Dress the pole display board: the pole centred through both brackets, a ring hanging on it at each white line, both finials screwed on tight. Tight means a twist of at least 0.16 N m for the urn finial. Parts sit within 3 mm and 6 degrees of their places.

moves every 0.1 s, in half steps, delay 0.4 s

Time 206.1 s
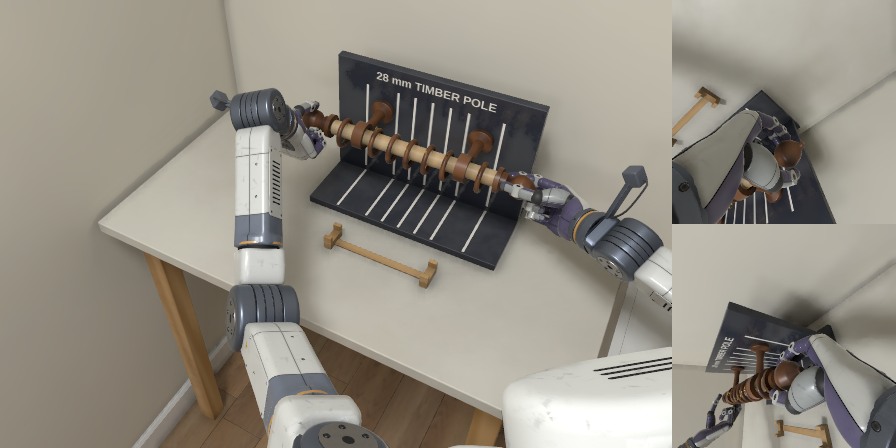C545 R571670443413500549543545578031t515524624i524570625m506570625r490540562l478539556e649671333 L486670490549515586507401513043t515482625i524424626m506424625r490460563l478461557e470679381

R501500502 L503500501
hold
hold
hold
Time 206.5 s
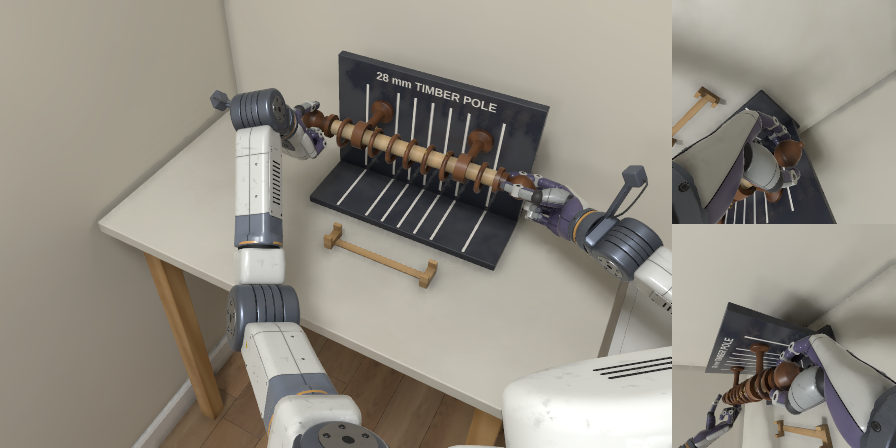C545 R572670443413500549543546578031t515524624i524570625m506570625r490540565l479538558e649671333 L486670490549514586507401513043t515482625i524424626m506424625r490460565l479461559e470679381

hold
Rt500505500i500495500m500496500 Lt500494500i500506500m500505500
R500500500493500504500 L500502500504500495500
R503500501469500517500m500496500 L503508501531500481500i500503499m500505500
R503502501441500533500t501506498i499498499m500499499r500500499 L504514500559500467500t501493498i499506498m500503498r500500499
R501500502425500542500t502519495i498493498m500494498r500500497l501500498 L504518500577500457500t501485496i498509497m500506497r500500497l500500497
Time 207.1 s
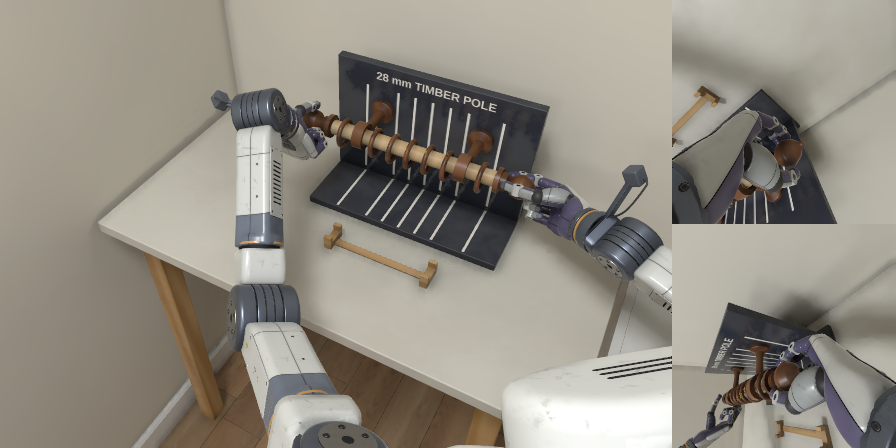C545 R572670443413500549543546577031t515524624i524570625m506570625r490541566l478539559e649670333 L486670490549514586507401513043t515482625i524424626m506424625r490459566l478461559e470679381

R499500503420500542500t504529489i498489496m499490495 L501516502580500455500t501481495i498511498m500507497l501500497
R501500502422500541500i498488496m499490496r500500497l501501497 L502516503577500457500t502478494i498512498m500507498r500500497
R501500502427498541500t507526491i499489497r500500497 L500516504572498460500t503477493i498514497m500508497r500500497l501499498
R500500500447498532500l501500498 L498516505551498469500t503476493i498515496m500510497l501500498
